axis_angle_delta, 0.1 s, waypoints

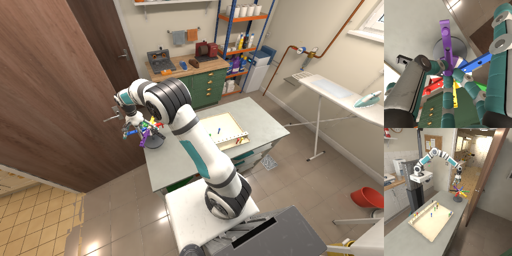R 618 267 279, 0 0 -100, 100 0 0, 11, tips 0 -13 145, 97 -31 142, 8 11 146, -8 11 146, -100 -33 140. Base. Camera 13 159 933, 58 -25 -78, -39 -92 0

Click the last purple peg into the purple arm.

position: 0.0 0.1 -0.3; gripper: 1.6; thumb: 0.0 3.0 -2.4; index: 0.0 0.0 0.0; middle: -1.7 -2.4 -2.2; ring: 1.7 -2.4 -2.2; little: 0.0 0.0 0.0
base: 0.0 -0.1 0.0
